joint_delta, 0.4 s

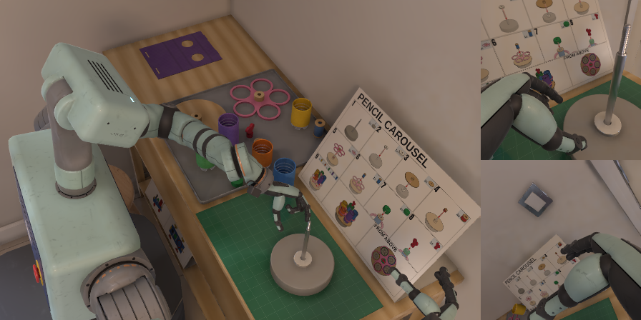R joints 10 79 28 97 -75 66 -131, 495 -403 367, 24 97 -6, 90 -25 -37, 81, tips 13 -10 103, 18 89 104, 3 90 105. L joints 58 28 -52 111 52 -81 112, 481 -79 96, -5 -59 -81, -100 8 0, 37, tips 13 -5 104, 13 -73 105, 5 -36 61. Torso joints 210. Base. Camera 49 -641 1116, 30 58 -75, 89 -45 1

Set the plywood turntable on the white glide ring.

R500500499499500500499500 L459602579629556337656501t500501500i500500500m500500501
